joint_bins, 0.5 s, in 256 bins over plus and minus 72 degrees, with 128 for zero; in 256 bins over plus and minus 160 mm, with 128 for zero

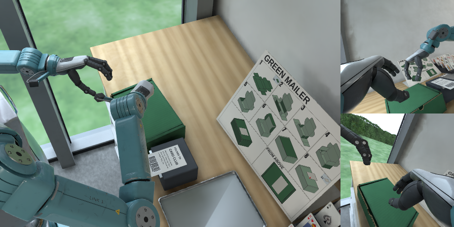R joints 39 31 -53 115 27 -61 51, 463 -32 985, 6 36 -93, 93 31 18, 23, tips 15 28 124, 21 66 125, 5 66 125. L joints 1 42 -32 127 21 -14 38, 396 72 1021, 35 -70 -62, -74 21 -64, 58, tips 16 -10 124, 21 -83 125, 4 -83 125. Torso joints 390. Base. Camera 70 -698 1908, 38 49 -79, 79 -62 -1

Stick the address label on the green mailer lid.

95 149 141 155 87 136 151 100 128 124 128 128 132 128 128 132 128 204 141 74 94 225 117 61 92 128 120 128 128 136 128 128 136 128 128 128 128 128
